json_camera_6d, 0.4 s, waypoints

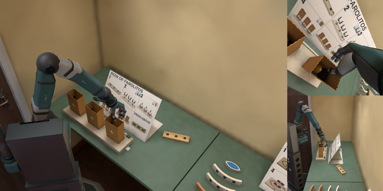R -151 135 1664, -3 90 44, 64 -32 69, 29, tips 15 24 124, 24 68 125, 6 69 125. Base. Camera 1451, 2 -71 -70
{"arm": {"position": [-0.151, 0.135, 1.664], "rotation": [-0.764, -0.302, 0.571, 0.645, -0.321, 0.694], "gripper": 0.029, "thumb": [0.015, 0.024, 0.124], "index": [0.024, 0.068, 0.125], "middle": [0.006, 0.069, 0.125]}, "base": [0.000, 0.000, 0.000]}

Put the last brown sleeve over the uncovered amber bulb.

{"arm": {"position": [-0.149, 0.079, 1.609], "rotation": [-0.764, -0.302, 0.571, 0.645, -0.320, 0.694], "gripper": 0.029, "thumb": [0.015, 0.025, 0.124], "index": [0.024, 0.068, 0.125], "middle": [0.006, 0.069, 0.125]}, "base": [0.000, 0.000, 0.000]}
